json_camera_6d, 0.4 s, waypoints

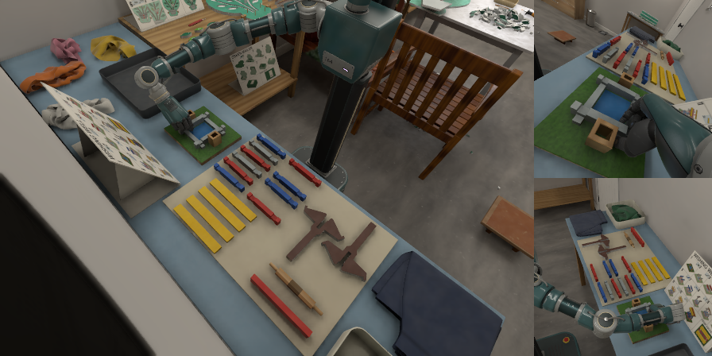R -311 -204 1094, 11 46 88, 70 60 -39, 13, tips 15 27 124, 15 66 126, 7 44 73, -9 41 65, -21 39 58. Base. Camera 835, 6 -57 -82
{"arm": {"position": [-0.311, -0.204, 1.094], "rotation": [0.706, -0.661, 0.254, 0.700, 0.597, -0.393], "gripper": 0.013, "thumb": [0.015, 0.027, 0.124], "index": [0.015, 0.066, 0.126], "middle": [0.007, 0.044, 0.073], "ring": [-0.009, 0.041, 0.065], "little": [-0.021, 0.039, 0.058]}, "base": [0.000, 0.000, 0.000]}

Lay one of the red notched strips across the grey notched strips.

{"arm": {"position": [-0.310, -0.216, 1.075], "rotation": [0.730, -0.641, 0.237, 0.674, 0.620, -0.402], "gripper": 0.013, "thumb": [0.015, 0.027, 0.124], "index": [0.015, 0.066, 0.126], "middle": [0.006, 0.044, 0.074], "ring": [-0.009, 0.041, 0.066], "little": [-0.021, 0.039, 0.059]}, "base": [0.000, 0.000, 0.000]}
